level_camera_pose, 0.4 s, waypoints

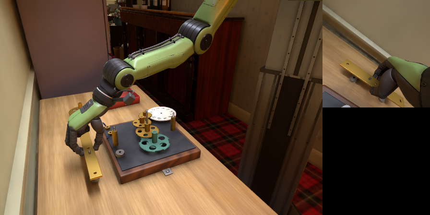R -199 367 484, -2 100 1, -89 -2 -45, 23, tips 16 27 124, 23 65 125, 7 65 125, -10 43 55. Base. Camera 430, 0 44 90, 100 -1 0
R450592371498600501411498455023t500500500i500500500m500500500r500500500 B500500500

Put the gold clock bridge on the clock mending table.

R450594371497600501411498455008t501520494i499490497m499491496
